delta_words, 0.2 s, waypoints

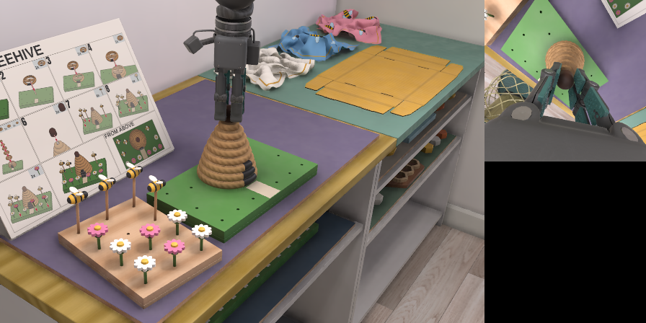R -1 474 1049, 0 100 0, 11 0 99, 26. Camera 1414, 2 49 87, 100 -5 0

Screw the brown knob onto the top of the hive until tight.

R right 2 down 7 near 1 cw 1 close 11
